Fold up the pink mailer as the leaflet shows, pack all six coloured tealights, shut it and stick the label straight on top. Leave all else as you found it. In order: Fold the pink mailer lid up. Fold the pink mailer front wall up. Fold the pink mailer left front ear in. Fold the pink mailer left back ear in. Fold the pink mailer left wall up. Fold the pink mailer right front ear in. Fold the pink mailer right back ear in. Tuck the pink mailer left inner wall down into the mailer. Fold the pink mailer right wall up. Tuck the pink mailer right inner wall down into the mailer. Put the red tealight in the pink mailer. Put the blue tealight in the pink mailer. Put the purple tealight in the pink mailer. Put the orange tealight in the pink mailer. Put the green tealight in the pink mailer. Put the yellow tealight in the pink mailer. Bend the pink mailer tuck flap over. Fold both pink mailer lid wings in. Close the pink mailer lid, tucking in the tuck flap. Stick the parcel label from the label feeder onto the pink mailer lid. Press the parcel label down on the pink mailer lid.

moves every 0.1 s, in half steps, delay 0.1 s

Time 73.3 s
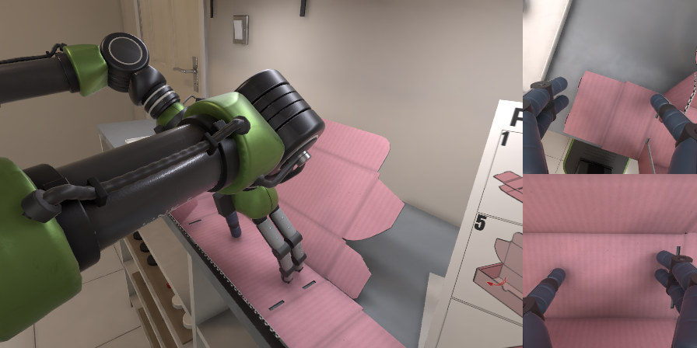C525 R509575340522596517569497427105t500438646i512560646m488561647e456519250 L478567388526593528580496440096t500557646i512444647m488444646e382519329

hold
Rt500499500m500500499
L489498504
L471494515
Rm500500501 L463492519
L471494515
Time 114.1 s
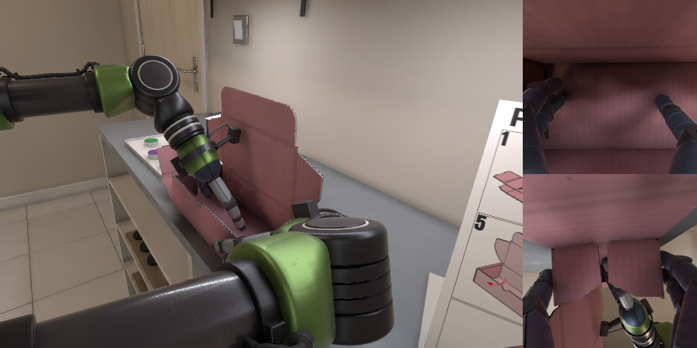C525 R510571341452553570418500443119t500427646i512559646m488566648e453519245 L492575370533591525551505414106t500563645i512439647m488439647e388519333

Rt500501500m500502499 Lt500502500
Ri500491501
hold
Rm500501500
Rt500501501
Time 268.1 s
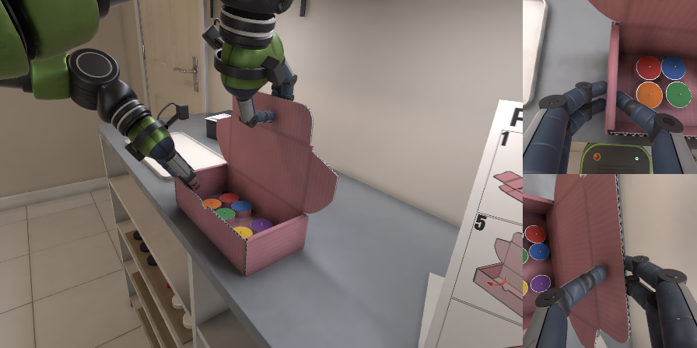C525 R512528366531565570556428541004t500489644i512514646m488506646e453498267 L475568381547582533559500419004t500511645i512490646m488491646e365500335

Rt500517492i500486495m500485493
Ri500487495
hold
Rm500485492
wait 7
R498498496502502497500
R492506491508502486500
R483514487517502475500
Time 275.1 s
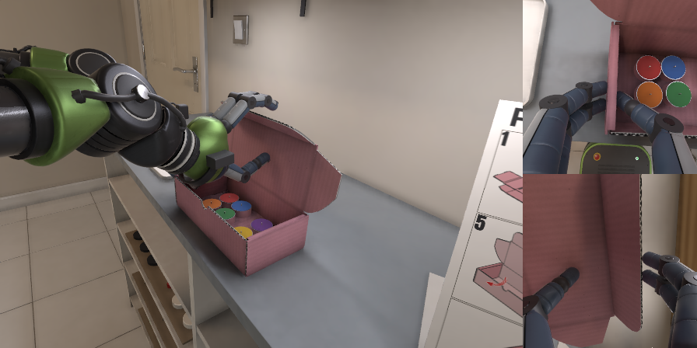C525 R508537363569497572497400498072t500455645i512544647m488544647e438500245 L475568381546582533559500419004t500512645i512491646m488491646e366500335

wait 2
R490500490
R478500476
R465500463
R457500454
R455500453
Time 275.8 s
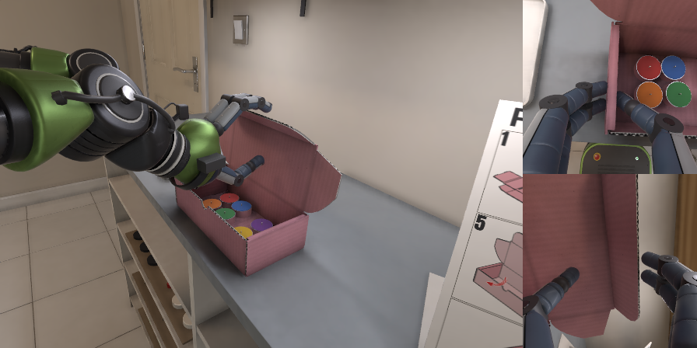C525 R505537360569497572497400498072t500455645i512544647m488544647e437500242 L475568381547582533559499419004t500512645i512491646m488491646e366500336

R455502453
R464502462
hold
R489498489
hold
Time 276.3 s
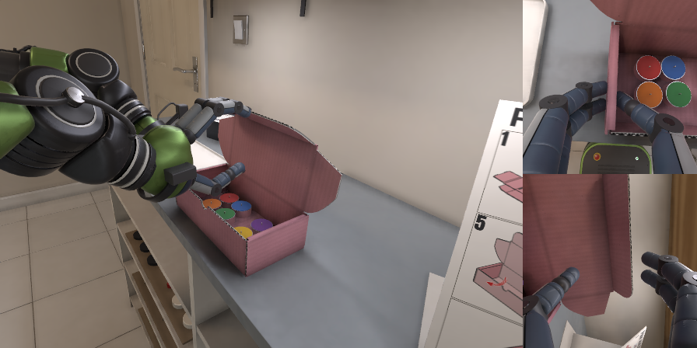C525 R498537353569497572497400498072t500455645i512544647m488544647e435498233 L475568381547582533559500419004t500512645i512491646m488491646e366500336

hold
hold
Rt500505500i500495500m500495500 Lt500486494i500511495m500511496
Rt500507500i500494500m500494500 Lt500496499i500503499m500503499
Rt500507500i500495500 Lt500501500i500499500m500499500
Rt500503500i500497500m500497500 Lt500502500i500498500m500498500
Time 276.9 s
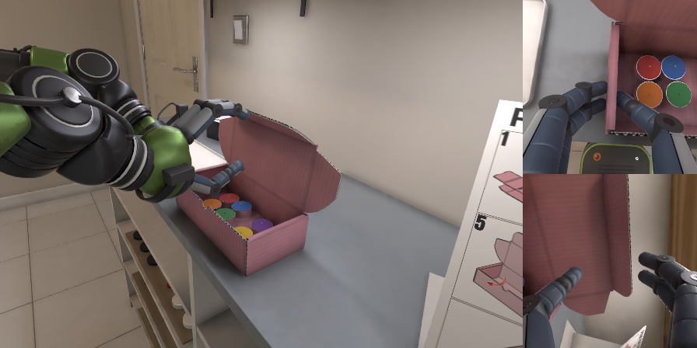C525 R498537353569497572497400498063t500460645i512540647m488540647e435498232 L475568381547582533559500419006t500512645i512490646m488490647e366500336

Rt500505500i500495500m500495500 Lt500503500i500497500m500497500
Ri500495500m500495500 Lt500504500i500496500m500495500
Rt500502500i500499500m500499500 Lt500513500i500487500m500486500
Rt500510498i500492499m500492499 Lt500519500i500481500m500480500
Rt500501500i500499500m500499500 Lt500515500i500483500
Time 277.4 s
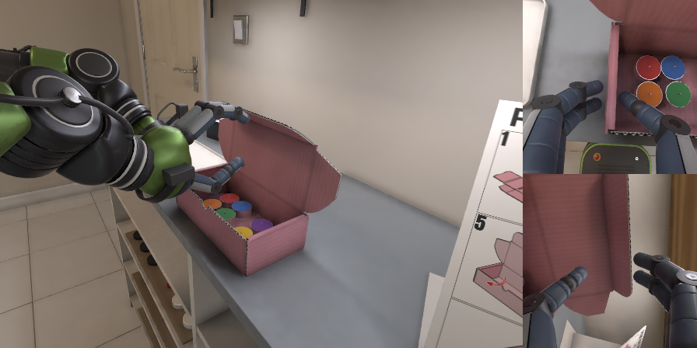C525 R498537353569497572497400498053t500465645i512535647m488535647e435498232 L475568381547582533559499419024t500522646i512481647m488481647e366500336

Rt500507499i500494499m500494499
Rt500496501i500501500m500501500
Lt500501500
hold
hold
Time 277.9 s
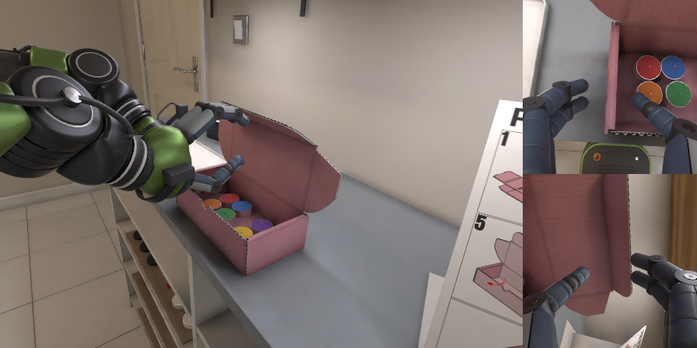C525 R498537353569497572497400498048t500467645i512532646m488532646e435498232 L475568381547582533559499419049t500534646i512467647m488467647e366500336

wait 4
L498494499
L495474496
L492450491500498500500
L489432489500496500500
R500500497500500503500 L489430491501496498500
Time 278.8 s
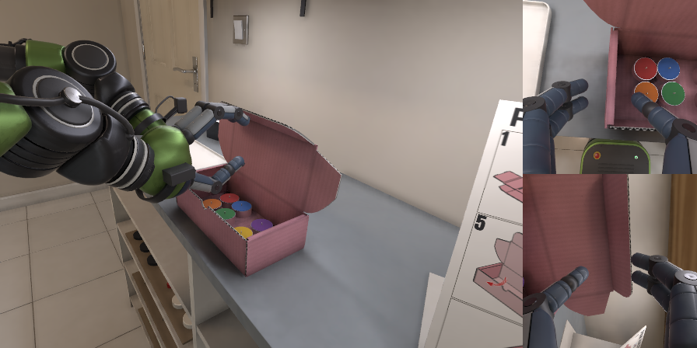C525 R498537353569497572497400498050t500466646i512533646m488533646e435498232 L474564380547582533559499419050t500534646i512467647m488467647e364499335

R509500489502498517500 L495444504501504496500
R517500481506498532500 L501462516502514491500
R523500473507496543500 L505474526500520487500
R527500471508496549500 L505482529501524486500
R527500471508496549500 L505484529501524486500
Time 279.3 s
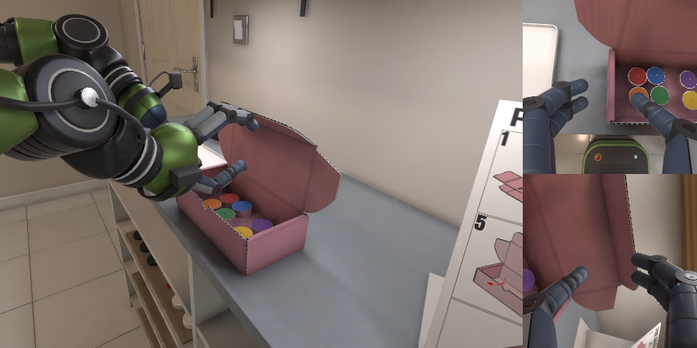C525 R501538350568506573514401496050t500466646i512533646m488533646e433498231 L474554382552580531554497416050t500534646i512467647m488467647e363499333

R527498471510496550500 L505484529501524486500
R527498471510494550500 L507484530501524486500
R527498471510494550500 L507484530501524486500
R527498471510494550500 L506484532501524486500
R527498471510496550500 L506484532501524486500
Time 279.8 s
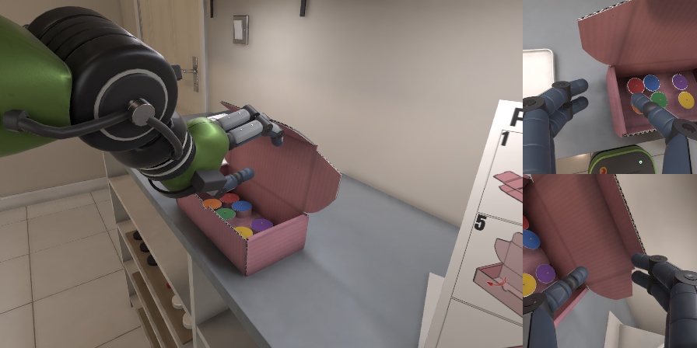C525 R507539344561525576547412492050t500466646i512533646m488533646e427497234 L475551388564574522539493408050t500534646i512467647m488467647e368500335

R527498471510496550500 L506484532501524486500
R531498473510496550500 L507484530500524487500
R538500476510494550500 L507486530500524487500
R546500482508494549500 L507484530501524486500
R551500486508496549500 L507484530501524486500
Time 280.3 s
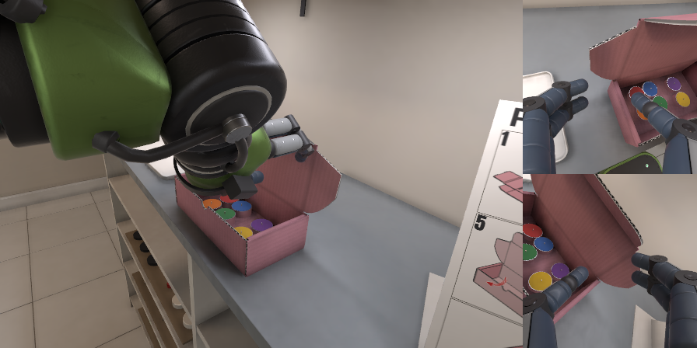C525 R513540339547539579574434489050t500466646i512533646m488533646e428499243 L477549394573567510522490403050t500534646i512467647m488467647e375500341

R555500487507496550500 L506484532501524486500
R555500487507496550500 L507484530501524486500
R555500487508496552500 L507484530501524486500
R555500487510496550500 L507484530501524488500
R555502487508496549500 L507484530501524488500
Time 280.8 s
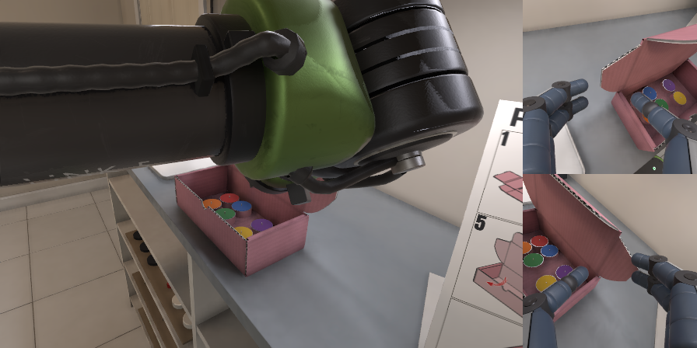C525 R523540337529548583592463489050t500466646i512533646m488533646e442500253 L479546400581559498505489401050t500534646i512467647m488467647e382500349

R555502487508494549500 L506484532500524487500
R557502488507494550500 L506484532501524486500
R557502488507496550500 L507484530501524486500
R550502490506496548500 L508486526501522488500
R528504503506498532500 L514494508502516491500
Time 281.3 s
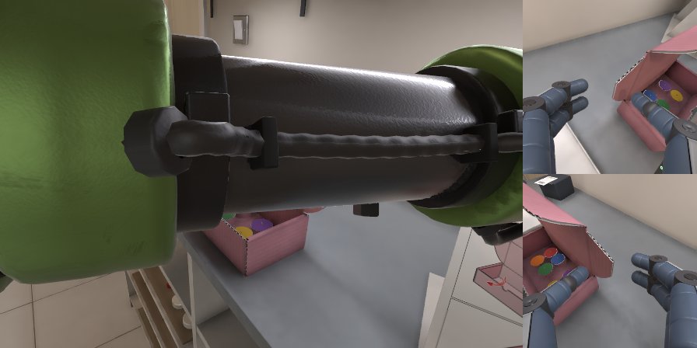C525 R534541335509550586600497491050t500466646i512533646m488533646e463497259 L481543406584552484488490401050t500534646i512467647m488467647e388497361

R504508518504498518500 L520502490
R485510529 L525508474
R478510536 L529508469
R475510536 L528510466
R476512535 L527510471
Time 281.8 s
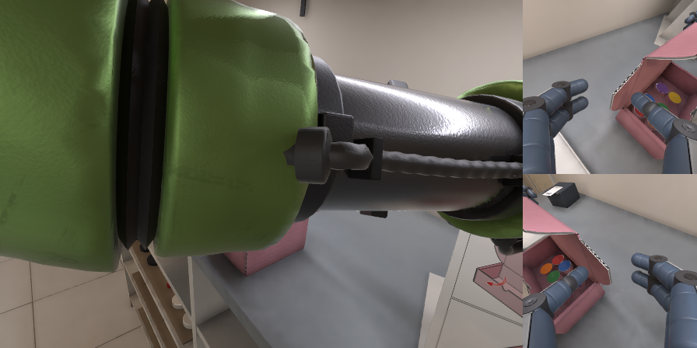C525 R535543339503549587599509492050t500466646i512533646m488533646e471495262 L485543404585549480482491402050t500534646i512467647m488467647e392496364

R483508525 L519508479
hold
L502500494
hold
hold
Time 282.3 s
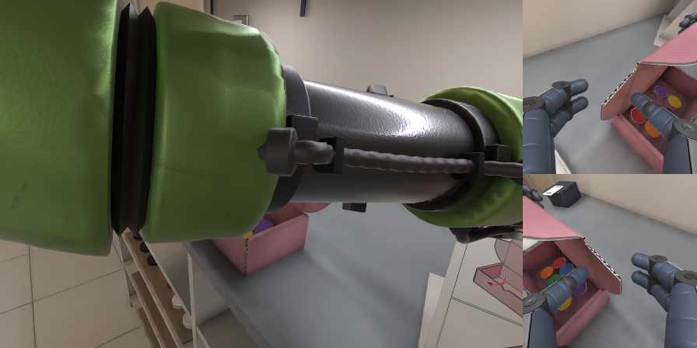C525 R532545343503549587599509492050t500466646i512533646m488533646e470495263 L489545401585549480482491402050t500534646i512467647m488467647e393496363

hold
Rt500505500i500495500m500495500 Lt500495500i500505500m500506500
hold
Rt500505500i500495500 Lt500495500i500505500m500506500
Rt500505500i500495500m500495500 Lt500494500i500505500m500506500
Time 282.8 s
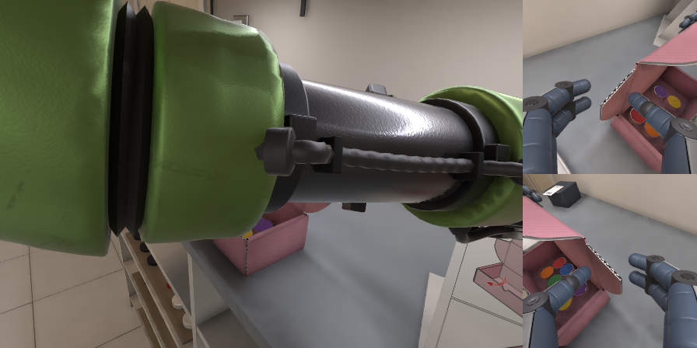C525 R532544343503549587599509492042t500470646i512529647m488529646e470495263 L489545401585549480482491402042t500530646i512471647m488472647e393496363

Rt500505500i500495500 Lt500494500i500505500m500506500
Rt500505500i500495500m500496500 Lt500494500i500505500m500506500
Rt500505500i500495500m500496500 Lt500494500i500505500m500506500
Rt500505500i500495500m500496500 Lt500494500i500505500m500506500
Rt500505500i500495500m500496500 Lt500494500i500505500m500506500
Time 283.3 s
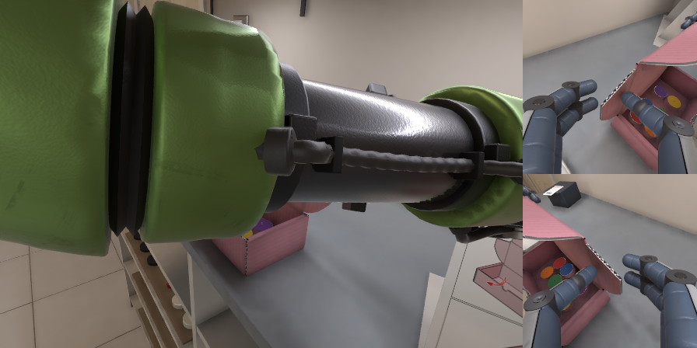C525 R532544343503549587599509492029t500477646i512522646m488523646e470495263 L489545401585549480482491402025t500521646i512478647m488480647e393496363

Rt500505500i500495500m500496500 Lt500494500i500505500m500506500
Rt500505500i500495500m500496500 Lt500494500i500505500m500506500
Rt500505500i500495500m500496500 Lt500499500i500505500m500506500
Rt500505500i500495500m500496500 Li500505500m500506499
Rt500505500i500495500m500496500 Li500505500m500501499
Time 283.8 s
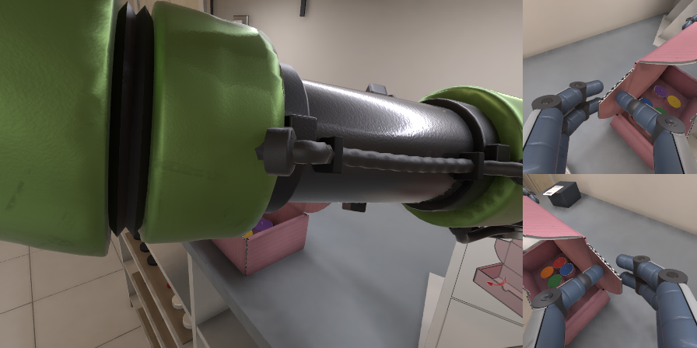C525 R532544343503549587599509492015t500484646i512515647m488518646e470495263 L489545401585549480482491402013t500516646i512485647m488487648e393496363

Rt500505500i500495500m500496500 Li500505500
Rt500499500i500495500m500496500 Li500505500
Ri500495500m500501500 Li500505500
Ri500495500m500501500 Li500505500
Rt500503499i500499499m500499499 Lt500498499i500501500m500501500
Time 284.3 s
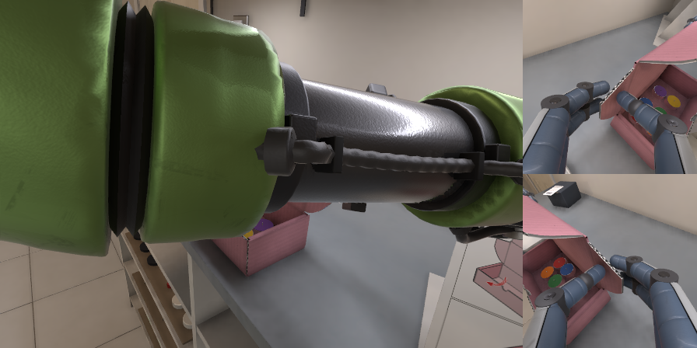C525 R532544343503549587599509492009t500486646i512508647m488515647e470495263 L489545401585549480482491402010t500516646i512492647m488488647e393496363

Rt500511496i500495497m500492497 Lt500490496i500505497m500507497
Rt500518492i500490494m500486495 Lt500482492i500510494m500513495
Rt500520490i500486493m500483494 Lt500480490i500514493m500516493
Ri500486493m500485494 Lt500484492i500512494
hold
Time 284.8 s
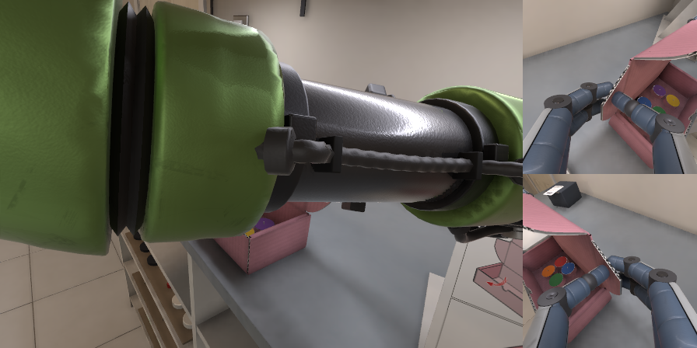C525 R532544343503549587599509492000t500491644i512505645m488511645e470495263 L489545400585549480482491402000t500510643i512496645m488491645e393496363

Lm500514494
Li500512494
Lm500513494
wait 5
R498498496 L496498499
R489496491 L489496491
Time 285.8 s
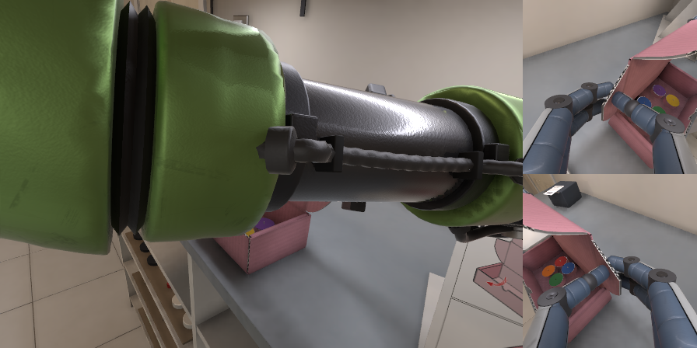C525 R532544343502549587599509492000t500491644i512505645m488511645e470495263 L489545400585549480482491402000t500510643i512497644m488492645e393496363

R477494487 L483494482
R468494486 L481494473
R463494489500504500500 L482494468500496500500
R464496495497516498500 L486496466502484501500
R464498500496530495500 L490498467506472502500
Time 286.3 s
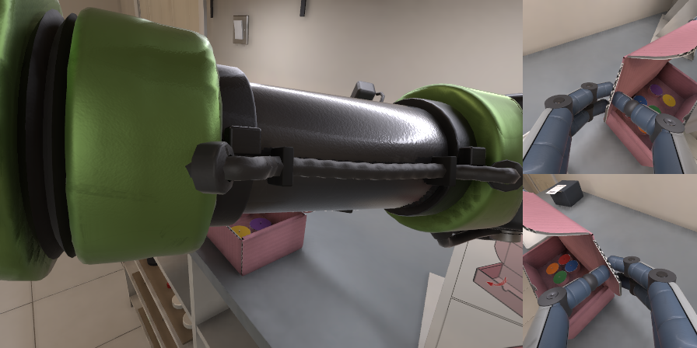C525 R528544341504550587599509491000t500492643i512505645m488511645e466497262 L486544397585550481483492402000t500510643i512497644m488494644e390497359

R468498503495540494500t500514493i500486493 L492500468508460503500
R468498503493546492500 L493498470509456504500t500485493i500514493m500508496
R469498504495548494500 L493498470508454503500
R469500504495548494500 L496500469508452503500
R471500505496548495500 L497502470506452502500i500516493m500507498
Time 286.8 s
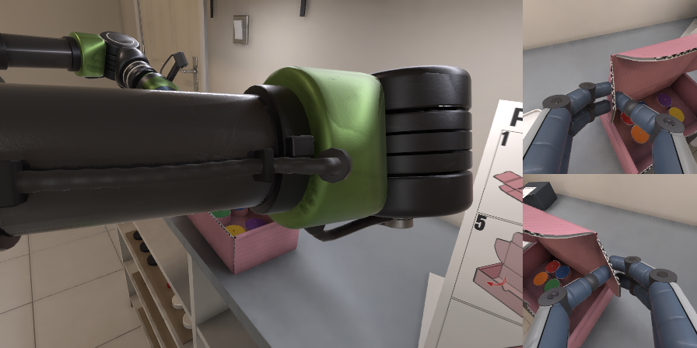C525 R523544341529553580593503464000t500493643i512506645m488510645e448500255 L484544392585552507510496401000t500510643i512495644m488496643e379500345

R472502507496548495500i500484492 L497502470506452502500
R472502507498550496500 L497504470504452501500
R471504508498550496500 L496504469504452501500
R474504508500548497500 L497506470502452501500
R474506511501548498500 L499506472500452500500
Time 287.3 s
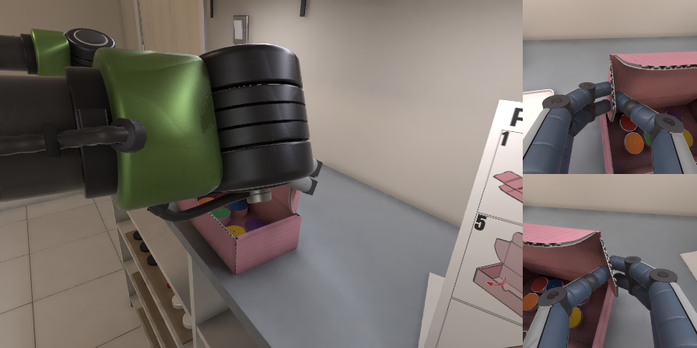C525 R519544342555553564576500435000t500493643i512506645m488509645e433500247 L484544388577553536543500410000t500510644i512495644m488496644e367500334

R477506510502548501500 L501508473497452500500
R476508509506546502500 L502508471496456495500
R473514502511534499500 L494514468499468489500
R469522494515520494500 L484524468502482484500
R471530485514504491500 L476530472505498484500
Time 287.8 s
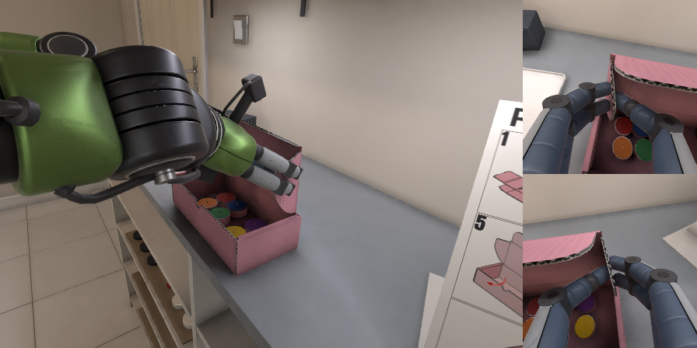C525 R515545342572551548554502416000t500493643i512506645m488509645e429499239 L484545384565551557567497426000t500510644i512495644m488495645e359499334

R473536482514492488500 L473536477507508485500
R479538481513486487500 L476538479508514486500
R484538485513486487500 L481538483509514484500
R487540487513488487500 L487540485509514484500i500517492
R489542489514490488500 L488542486509512484500
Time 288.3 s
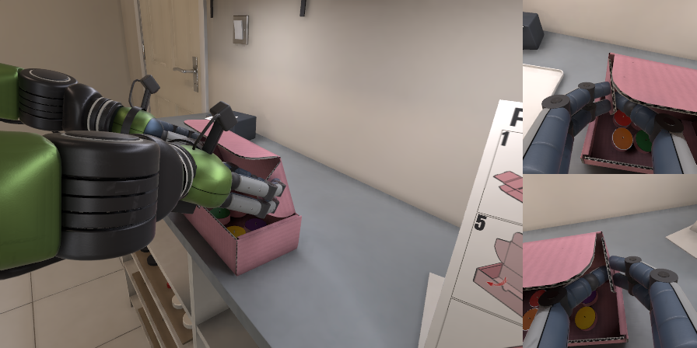C525 R510550339573539555558506419000t500493643i512506644m488509645e425497235 L479550381573539557563494423000t500510644i512494645m488496645e354497332

R489542491514492488500t500513494i500483492 L491542488509508484500
R490540493513494490500 L492538491508506486500
R494528495509498492500 L495526494506504489500
hold
R497510500
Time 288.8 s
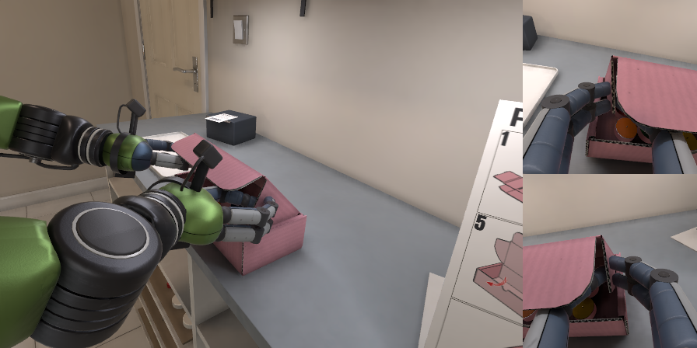C525 R508556337574528561562508422000t500492643i512506644m488508645e425498237 L477556379578528555559492420000t500510644i512494644m488496645e355498332

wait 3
Rt500510496i500488495m500493497
Rt500503499i500496499m500498499
Rt500499500i500501500m500501500
Rt500498500i500502500m500502500
Rt500497500i500503500m500503500
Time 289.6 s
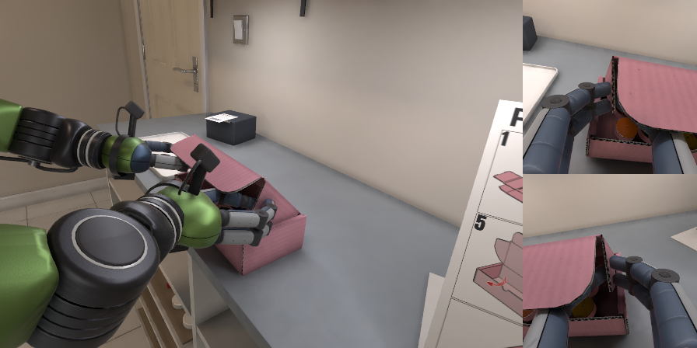C525 R508556337574528561562508422001t500491644i512508645m488510645e426498237 L477557379579527555559491420000t500510644i512495644m488495645e355498332

Rt500495500i500504500m500505500
Rt500486501i500515501m500516501
Rt500478501i500527500m500527500
Rt500472501i500535499m500537499
Rt500478501i500523500m500523500
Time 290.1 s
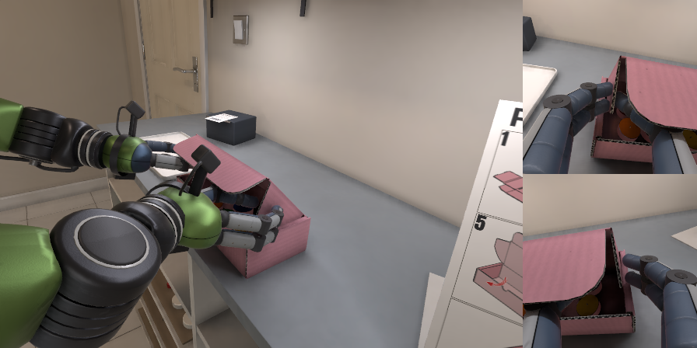C525 R508557337574528561562508422039t500473645i512528646m488530646e426498237 L477556379579528555559492420000t500510644i512496644m488494645e355498332

Ri500510500m500509500
Ri500501501m500498501
hold
hold
hold
hold
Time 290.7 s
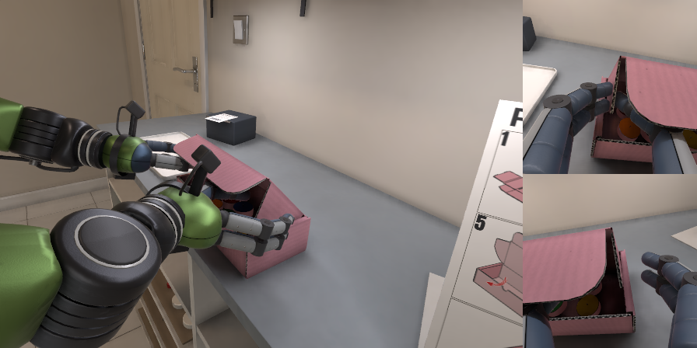C525 R508557337574528561562508422071t500456646i512544647m488544647e426498237 L477556379579528555559492419000t500510644i512496644m488494645e355498332

R497500498499498502500
R487494490496492505500
R476488479494486508500
R468484473493482510500
R463484469491482511500
R463484469493480512500
